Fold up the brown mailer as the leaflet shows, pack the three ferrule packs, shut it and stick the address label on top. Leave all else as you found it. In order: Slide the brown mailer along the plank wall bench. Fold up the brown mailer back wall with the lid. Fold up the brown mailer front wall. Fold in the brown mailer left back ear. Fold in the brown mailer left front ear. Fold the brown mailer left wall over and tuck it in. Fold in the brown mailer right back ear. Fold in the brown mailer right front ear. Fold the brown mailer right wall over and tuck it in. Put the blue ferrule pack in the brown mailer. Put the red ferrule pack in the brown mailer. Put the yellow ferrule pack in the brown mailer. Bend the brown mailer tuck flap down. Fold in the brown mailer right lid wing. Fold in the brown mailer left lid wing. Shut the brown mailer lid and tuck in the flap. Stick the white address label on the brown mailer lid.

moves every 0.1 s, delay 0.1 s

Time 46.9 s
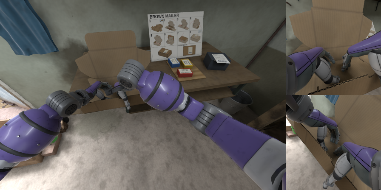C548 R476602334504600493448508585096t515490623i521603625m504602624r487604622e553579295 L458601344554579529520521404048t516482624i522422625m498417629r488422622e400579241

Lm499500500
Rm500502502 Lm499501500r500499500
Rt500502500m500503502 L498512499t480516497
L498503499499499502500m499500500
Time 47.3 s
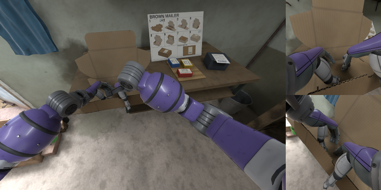C548 R476602334504600494448507585096t514490623i521603625m504601624r487604622e554579295 L458601344554579529520522404048t515482624i522422625m498417629r487422622e400579242

Rt500502500 L495493498t490509500i499503500m502505499r501502500
Rt500502501m500504502 L482490496498499501500t501499500m503508498
Rt501503501m500505502 L467491495498500499500t509477498i499511499m503512497
Rt501504501m500506502 L455493494497500499500t511461492i500517497m502513496
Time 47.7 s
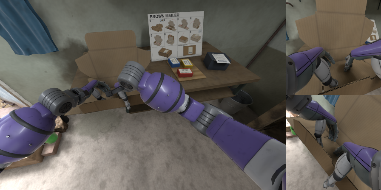C548 R476602334503600495448506585095t515491624i521603625m504600625r487604622e554579295 L453598342553580528521519404049t509487624i521424625m500423627r487424622e398578240

Rm500506501 L450496493496501499500t504501500i500499500m502499499
Rm500507501 L448496493496501499500t501512502m500496500r500501500
L450496495496500498500m500494501r500501500
Rm500508500 L456497503497499498500t500507501m501498500r500501500
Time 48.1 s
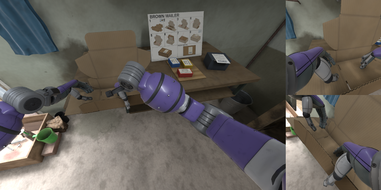C548 R476602334503600495448506585092t516495624i521603625m504601626r487604622e554579295 L433596338554581523521514403037t515478624i521427625m502425625r487424622e388567233

L462498515498499499500r500499500
Rm500508500 L472500532499498499500r500499500
Rm500509500 L481500545500498498500m501500500e515505537
Rt499501500 L486502551500497497500e521504544
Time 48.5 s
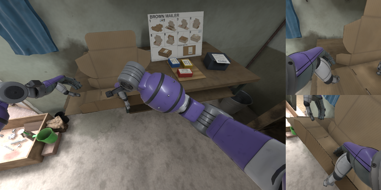C548 R476602334503600495448506585093t516495624i521603625m504601626r487604622e554579295 L418594346556580523523511403042t515482624i521425625m503424625r487424622e387563236

L488503553500496496500e526502548
Rm500509500 L492506550498496494500e530499549
Rm500510500 L495507547497497492500
L510508539496499492500
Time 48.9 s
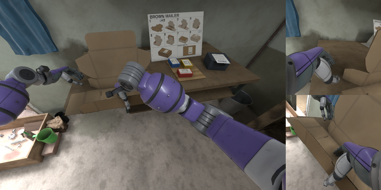C548 R476602334503600495448506585092t516495624i521603625m504601625r487604622e554579295 L414595367561575524528508404042t515482624i521425625m504424625r487424622e397564256

Rm500510499 L530508529495502493500
Rm500511499 L530506518496502496500
L515503508
Rm500511500
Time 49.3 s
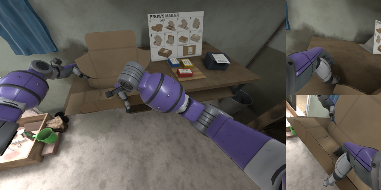C548 R476602334503600495448506585093t515495624i521603625m504603625r487604622e554579294 L423597377568571519526500404042t515482624i521425625m504424625r487424622e410561271

R501512501
hold
hold
L499503502
L499504503
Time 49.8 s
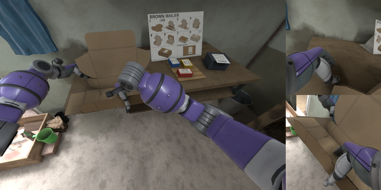C548 R476602334503600495448506585093t515495624i521603625m504604625r487604622e554579295 L423597377568571519527500404042t515482624i521425625m504424625r487424622e410561272

Rm501508500
hold
hold
hold
Le497496501
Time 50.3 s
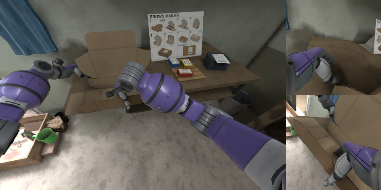C548 R476602334503600495448506585094t515495624i521603625m504604625r487604622e554579295 L423597377568571519527500404042t515482624i521425625m504424625r487424622e411561272

Le494492501
Rm500508501 Le493491501
Rt501500500 Le493491501
Rm500507501 Le494491501
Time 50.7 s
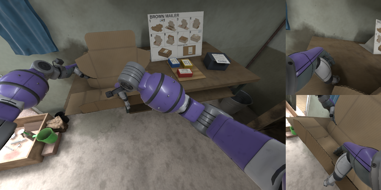C548 R476602334503600495448506585094t515495624i521603625m504604625r487604622e554579295 L423597377568571519527500404042t515482624i521425625m504424625r487424622e409558272

Le495490502
Rt500501500
Rt499501500
hold
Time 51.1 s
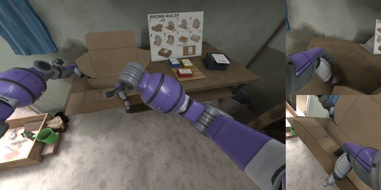C548 R476602334503600495448506585094t516494624i521603625m504603626r487604622e554579295 L423597377568571519527500404042t515482624i521425625m504424625r487424622e407555272

hold
L501502489e482499486
Rt499500500m501507500 L502502477
L502502470499500499500
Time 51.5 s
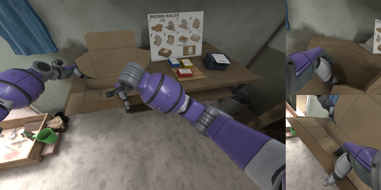C548 R476602334503600495448506585093t516495624i521603625m504603626r487604622e554579294 L423597374567571519527500404042t515482624i521425625m504424625r487424622e404554270

L504501473500501498500
L506501476500502498500
Rm501507500 L506501479500504497500
L508501483500504496500
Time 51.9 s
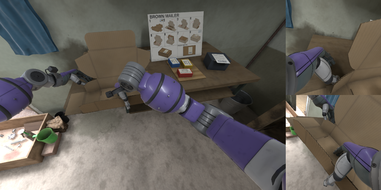C548 R476602334503600495448506585094t516495624i521603625m504603625r487604622e554579295 L425597362569570518526500403042t515482624i521425625m504424625r487424622e393554257

Rt499501500 L511500485501503494500
L515499489502501492500
L519499492502500489500t500501501
L521500497502500488500
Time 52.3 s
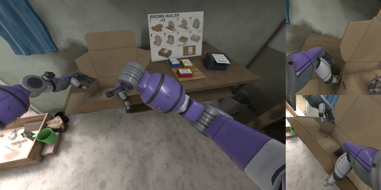C548 R476602334503600495448506585093t516495624i521603625m504603625r487604622e554579295 L432596356577561518523500403041t514481624i521425625m504424625r487424622e390558250

Rt499500500 L521501501502501487500
L521502504503501487500e510518502
Rm500506500 L521504506503500488500t502496500i500501501m500503500r500503500e511518503
L521504508502499492500t501493500i500504501m500505500r500505500e511513506
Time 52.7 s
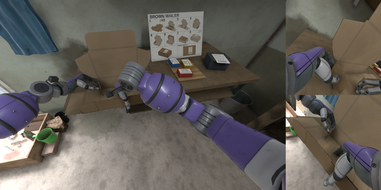C548 R476602334503600495448506585093t515495624i521603625m504603625r487604622e554579295 L440595356586547519522500402042t514482625i521425625m504424625r487424622e393563250

L517502509m500505500r500505500e508505508
L511501506500500499500t501501500i500507500m500505500r500505500e504500506
Li500507500m500505500r500505500e501500503
Li500507500m500505500r500505500
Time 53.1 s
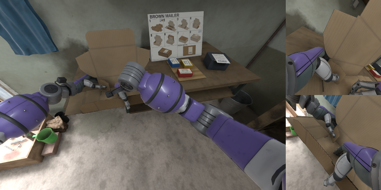C548 R476602334503600495448506585093t515495624i521603625m504604625r487604622e554579295 L447596358588542520522500402032t515477625i521431626m504431625r487430622e396566253

Li500507500m500505500r500505500
Li500502500m500505500r500505500
Rm501506501 Li500501499m500505500r500505500
Lm500506500r500505500
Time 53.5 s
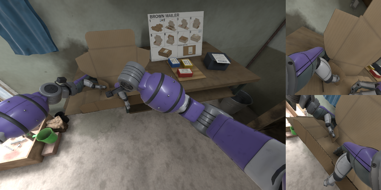C548 R476602334503600495448506585093t515495624i521603625m504603625r487604622e554579295 L447596358588542520522500403029t515480625i521436626m504437626r487437622e396566253

Rm501505501 Lt501490498i500508498m500502499r500506500
Lt502476494i500515496m501505497r501505499
Lt503465488i499520493m501508495r501505498
Lt503471488i499518492m501508496r501508497
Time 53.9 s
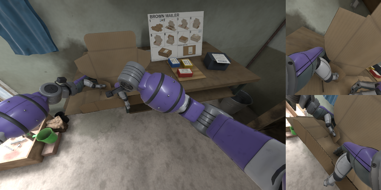C548 R476602334503600495448506585093t515495624i521603625m504603625r487604622e554579295 L447596358588542520522500403010t516467622i521443624m504441624r488442622e396566253

Rm500505501 Lt502480492i499517493m500508498r501508497
Li500518493m500507498
L499501501499500500500i499519492m500508497r501508497
Lt502478491i497519492m500509497
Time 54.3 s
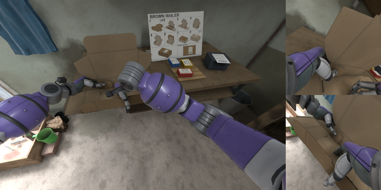C548 R476602334503600495448506585093t515495624i521603625m504603625r487604622e554579294 L447596358588542520522500403002t516463622i526448624m504445623r488444621e396566253

Lt502475490i493516493
Rm501506502
Lt504475490i498519492m501510496
Rt500500501 Lt502487496i502511496m501505498r500503499
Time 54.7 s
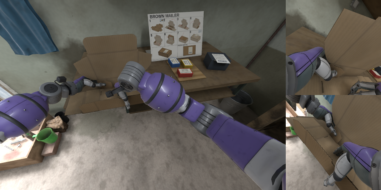C548 R476601334503600495448506585093t515495624i521603625m504603626r487604622e554579295 L447595359588542520522500403002t514464623i519448625m504446624r488444621e396566253

Rt500500501 Lt501500500i501501500m500499500r500499500
Rt500501500 Lt500501499i500498499
Rm500506500 Lt500501499i500498499m499498499r500498500
Lt500501499i500498499m500498499r500498500
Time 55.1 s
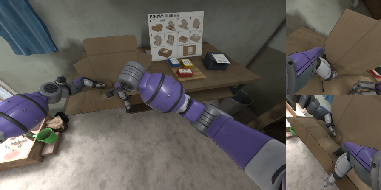C548 R476601334503600495448505585093t515495624i521603625m504603626r487604622e554579295 L447595358588542520522500402007t514467622i521446624m504444624r488443621e396566253

Lt500502500i500497500m500496500r500497500
Lt501506501i500489501m500492501r500493500
Lt501507502i500488501m500493501
Rm501505500 Lt501507502
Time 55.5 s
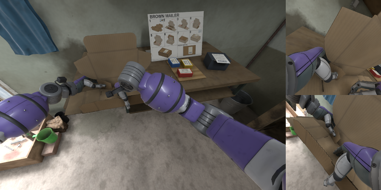C548 R476602334503600495448506585093t516495624i521603625m504603626r487604622e554579295 L447596358588542520522500402017t514471623i521439625m504438625r488437621e396566253

Lt501506501i500497500m500498500r500498500
L496501499500500501500t501508501i500497500m500495500r500495500
L492501495499500504500
L486501493498500507500
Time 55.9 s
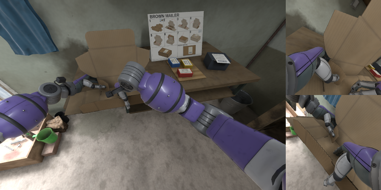C548 R476602334503600495448506585093t516495624i521603625m504603625r487604622e554579295 L445596357587545520522500403035t515481625i521431625m504432625r488431621e394564252

L480500493498500509500t500498499
L477500494497500510500t500496499
L476500494497500511500t500493499i500502500r500503500
L477499486501501512500t500497500i500501500m500499500r500501500
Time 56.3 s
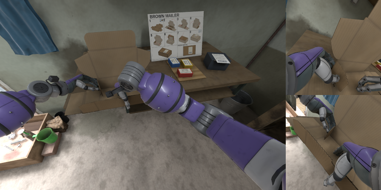C548 R476602334503600495448506585093t516495624i521603625m504603625r487604622e554579295 L437596354581556519523500403034t516479624i521430625m504430625r488430621e391559250

L479499474507502513500t500502500i500496500m500495500r500496501
Rm500505501 L480498465511502513500t499508500i500491500m500492500r500490500
L482498462512502513500t499509500i500491500m500492500r500489500
L486500465510502514500t500506500i500494500
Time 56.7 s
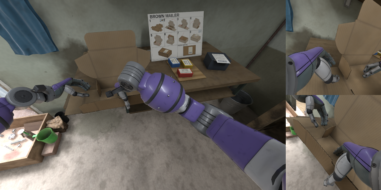C548 R476602334503600495448506585093t516495624i521603625m504603625r487604622e554579295 L428595342569568524520514403042t515481624i521425625m504424625r488425622e383554239

L492502469508502514500
L498503474506502513500
L500503476504501513500
L500503476504501513500
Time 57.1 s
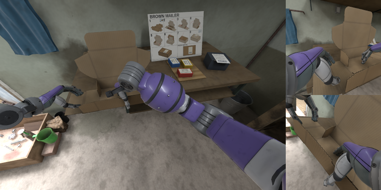C548 R476602334503600495448506585093t516495624i521603625m504603625r487604622e554579295 L425596328553579532512530405050t515486624i521421625m504421625r488420622e378546222

L500504475505501514500
L499505472505501516500
L500505471505501517500
L502506471504501518500
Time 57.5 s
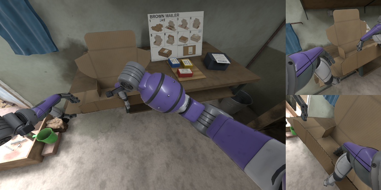C548 R476602334503600495448506585093t516495624i521603625m504603625r487604622e554579295 L424597316535586537503538408050t515486624i521421625m504421625r488420622e377544211

L505508472502501518500
L507509474500502518500
L516510481499503516500
L529512492499503513500
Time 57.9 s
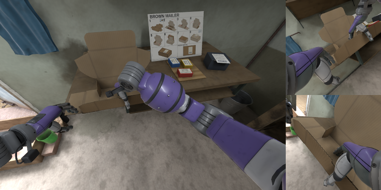C548 R476602334503600495448506585093t516495624i521603625m504603625r487604622e554579295 L426600305515591538492539408050t515486624i521421625m504421625r488420622e377540207

L528511499499502509500
L514505502
L503502501499501501500
Rm500504501
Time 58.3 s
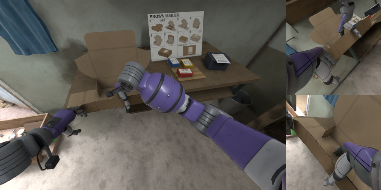C548 R476602334503600495448506585093t516495624i521603625m504603625r487604622e554579295 L434603304506593537486538408050t515486624i521421625m504421625r488420622e379550210

hold
hold
hold
hold
Rm501504501
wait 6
L497501513
L494501524500501500500
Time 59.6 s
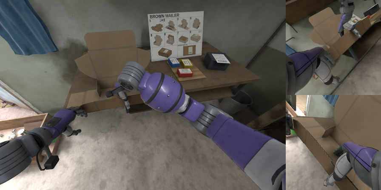C548 R476602334503600495448506585093t516495624i521603625m504603625r487604622e554579295 L434603304506593537485537408050t515486624i521421625m504421625r488420622e379550210

L494501527499502500500
L496500526498503500500
L501497524494503501500
L506494521491502502500m500499500
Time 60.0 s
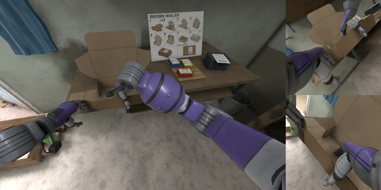C548 R476602334503600495448506585093t516495624i521603625m504603625r487604622e554579295 L433603314507593535483536408050t515486624i521421625m504421625r488420622e380554216

Rm500504502 L512491518489502503500
L515490515488502503500
L517489511489502502500
L519490509490502502500
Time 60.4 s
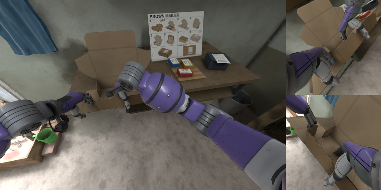C548 R476602334503600495448506585093t516495624i521603625m504603626r487604622e554579295 L437600321504598521479521405050t515486624i521422625m504421625r488420622e382557229

Rm500505501 L521492506492501502500i500499500e510503528
L522495504495501502500i501498500e510503524
Rm500505500 L522497503497501501500
L522498503497501501500t500497500i501503500m500502500r500503500
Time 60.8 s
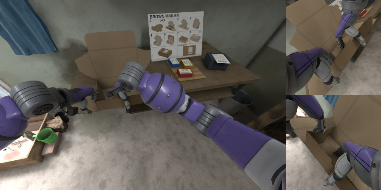C548 R476602334503600495448506585093t516495624i521603625m504603626r487604622e554579295 L445597322502600510477510403050t515486624i521421625m504420625r488420622e386559240

L521499504t500495500i500505500m500505500r500505500
L518500505t500495500i500505500
Rm501504501 L511501504t500496500i500499500m500505500r500505500
Lt500496500i500497500m500504500r500505500
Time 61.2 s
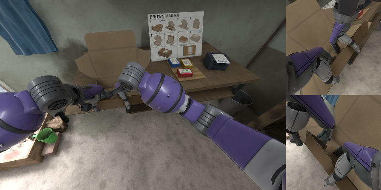C548 R476602334503600495448506585093t516495624i521603625m504603625r487604622e554579295 L454596323501600507476507403042t515482624i521425626m504424625r488424622e391562248

Lm500504500r500505500
Lt500496500m500504500r500505500
Lt500496500m500504500r500505500
Lm500504500r500505500
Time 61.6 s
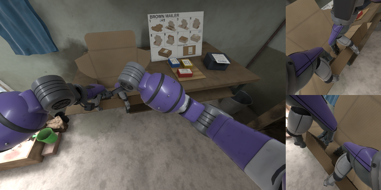C548 R476602334503600495448506585093t516495624i521603625m504603625r487604622e554579295 L455596324501600507476507403038t515478624i521422625m504429625r488430622e392562249

Lt500496500m500504500r500505500
Lm500504500r500505500
Lt499496500m500504500r500505500
Lt499496500m500504500r500505500
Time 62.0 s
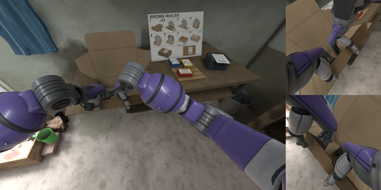C548 R476602334503600495448506585093t516495624i521603625m504603625r487604622e554579295 L455596324501600507476507403030t516473624i521422625m504435625r488437622e392562249

Lt500496500m500504500r500505500
Lt500496500m500504500r500505500
Lt500496500m500505500r500505500
Lt500496500m500505500r500505500
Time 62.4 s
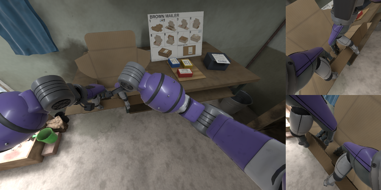C548 R476602334503600495448506585093t516495624i521603625m504603625r487604622e554579295 L455596324501600507476507403023t515468624i521422625m504440625r488443622e392562249

Lt500496500m500505500r500505500
Lt500496500m500499500
L500500501t500495498i500504500m500502499r500490500
Lt502484494i500510499m501505497
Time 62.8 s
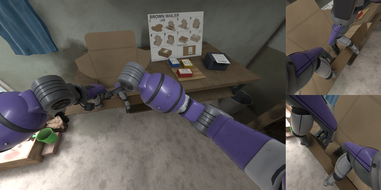C548 R476602334503600495448506585093t516495624i521603625m504603625r487604622e554579295 L455596324501600507476507403019t515466625i521422625m504443626r488448622e391562249

Lt502483493i500511498m501507497
Lt501488496i500506499m500505498
Lt500489496i500503499m500505498
Rm500502501 Lt501486494i500503499
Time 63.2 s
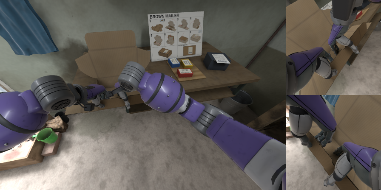C548 R476602335503600495448506585093t515495624i521603625m504604625r487604622e554579295 L455596323501600507476507403006t516460622i521432624m504445624r488437622e392562249

Lt501483492i500505499m500505497
Lt501488495i500503499m500504498
Rt500498500 Lt500498499i500499500m500501499
Rt500496500 Lt500502500i500498500m500499500r500499500
Rt500496500m501501501 Lt500502500i500497500m500498500r500498500
Rt500497500 Lt500502500i500497500m500498500r500497500
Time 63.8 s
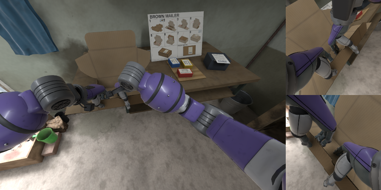C548 R476602335503600495448506585096t515492624i521603625m504604625r487604622e554579295 L455596323501600507476507403008t516461623i521432624m504445624r488437622e392562249

Lt500502500i500497500m500497500r500497500
Lt499508501i500494501m500492501r500495500
Rt500502500 Lt499510502i500492502m500490501
Rt500504501i499498500m500498501r500498500 Li500491502r500498500
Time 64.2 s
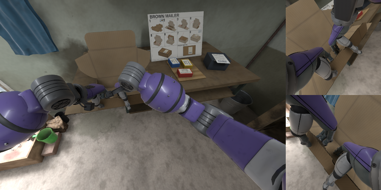C548 R476602334503600495448506585096t515488623i521603625m504604625r487604622e554579294 L455595324501600507476507403015t516464623i521428624m504441624r488433622e392562249

Rt500513503i499493502m500494501r500494500 Lt500506501i500494501m500495500
Rt500516503i499491502m500493501 L498501501t500506500i500493500m500495500r500497500
Rt500509502i500496501m500495501 L491501500t500505500i500494500
Ri500496500m500493502r500495500 L483501499t500506500i500493499m500494500r500495500
